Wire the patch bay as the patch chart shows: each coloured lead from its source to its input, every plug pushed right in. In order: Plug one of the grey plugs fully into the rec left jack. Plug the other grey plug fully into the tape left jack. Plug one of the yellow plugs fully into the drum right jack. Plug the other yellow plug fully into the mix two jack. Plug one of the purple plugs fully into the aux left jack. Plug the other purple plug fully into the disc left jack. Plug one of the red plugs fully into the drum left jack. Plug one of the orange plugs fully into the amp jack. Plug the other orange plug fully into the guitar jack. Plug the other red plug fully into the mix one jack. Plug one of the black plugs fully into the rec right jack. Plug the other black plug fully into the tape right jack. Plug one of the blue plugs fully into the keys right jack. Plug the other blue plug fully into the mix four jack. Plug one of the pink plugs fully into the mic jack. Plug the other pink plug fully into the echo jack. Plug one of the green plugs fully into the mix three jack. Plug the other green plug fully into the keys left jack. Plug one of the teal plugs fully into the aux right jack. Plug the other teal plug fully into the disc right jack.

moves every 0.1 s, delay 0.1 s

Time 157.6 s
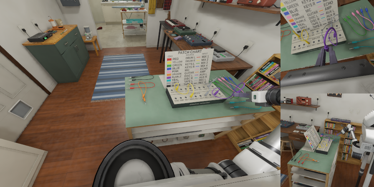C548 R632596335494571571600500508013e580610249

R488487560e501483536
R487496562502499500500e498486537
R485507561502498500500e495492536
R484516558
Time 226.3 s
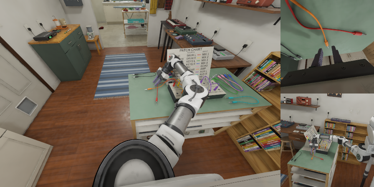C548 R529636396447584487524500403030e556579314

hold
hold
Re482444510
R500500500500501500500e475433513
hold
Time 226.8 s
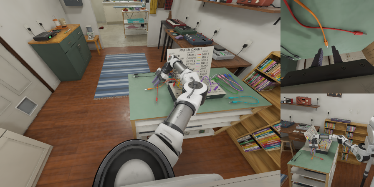C548 R527636396447583485526499404030e552568317

hold
hold
hold
R499502500
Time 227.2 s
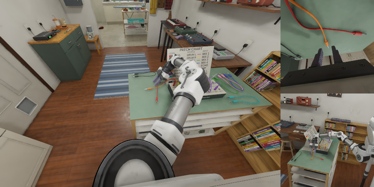C548 R529634396447584487523500403030e549561318

R497504499499500501500
R494508498499501502500
R489514498499502503500e507513497
R487519498499502504500e509521496
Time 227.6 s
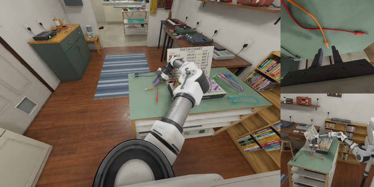C548 R527638396445582487522500402030e551564317

R486521497499502504500e508522498
R488521498e506519497
R491517498500501501500e505515497
R494512499e504513497
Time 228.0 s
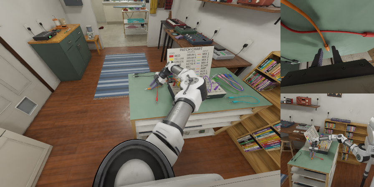C548 R522646395441580487520499402030e553571316

R497507500
R498504500
hold
R500502500500500500470
hold
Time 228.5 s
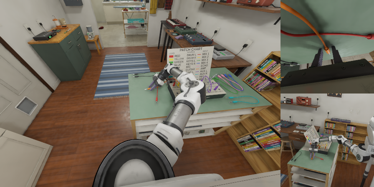C548 R521648395441580488520500402030e554575316

hold
hold
hold
R500501498
hold
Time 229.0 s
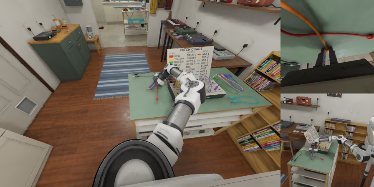C548 R521648395441580488520500402013e554575316

hold
hold
R500496500e502501497
R501490500500499499500e503499496
R504476501501496496500e502493497
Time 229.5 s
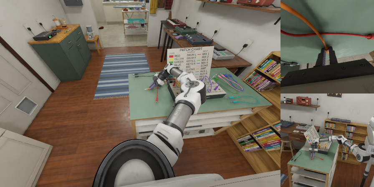C548 R521648395441580488520500402013e554575316

R509463502502493493500e499485500
R516453504504489488500e494473502
R522447506506485484500e488464505
R527445506507483482500e485459504
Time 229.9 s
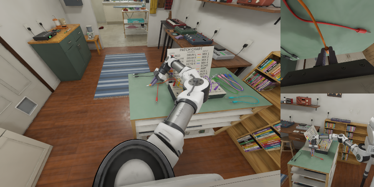C548 R524634396451586485529500404013e554568315

R531445506508482481500
R536448506510481481500
R540452506512481482500
R545457505513481483500
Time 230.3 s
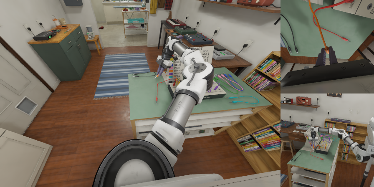C548 R537611398480597488553500415013e549552315

R549463505514480484500e513482480
R553470504515480485500e524496476
R556477503516480487500e532507472
R558485503517481488500e535510467
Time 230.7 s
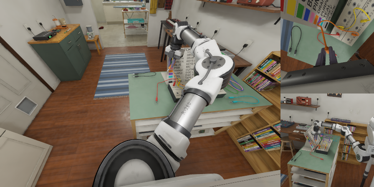C548 R558594400504600505575500434012e554544307

R559490502518481489500e534509463
R558496501519480491500e533510459
R558500500519479492500e531517459
R557503499520480494500e529524460
